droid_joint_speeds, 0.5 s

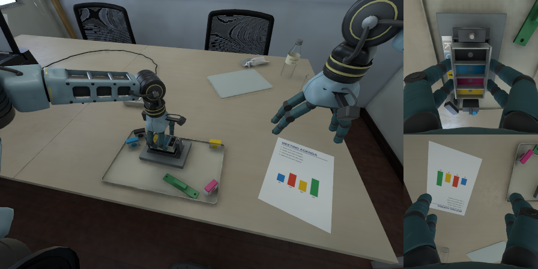R joints 126 42 -109 102 -63 91 145, 451 -165 262, 0 0 -100, 0 100 0, 112, tips 19 -66 131, 19 66 131, -19 66 131, -19 -66 131. L joints 108 47 -121 98 -80 71 -136, 493 230 76, 0 0 -100, -100 4 0, 46, tips 19 30 131, 19 -32 131, -19 -31 131, -19 31 131. Torso joints 604. Base. Camera 131 16 552, 65 13 -75, 20 -98 0

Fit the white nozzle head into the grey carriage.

[0.00, 0.00, 0.00, 0.00, 0.00, 0.00, 0.00, 0.00, 0.000, 0.000, 0.000, 0.000, 0.000, 0.000, 0.000, 0.000, 0.000, 0.000, 0.000, 0.000, 0.00, -0.01, 0.00, 0.00, 0.00, 0.00, 0.00, 0.72, 0.000, 0.000, 0.000, 0.000, 0.000, 0.000, 0.000, 0.000, 0.000, 0.000, 0.000, 0.000, 0.000, 0.000, 0.000, 0.000]
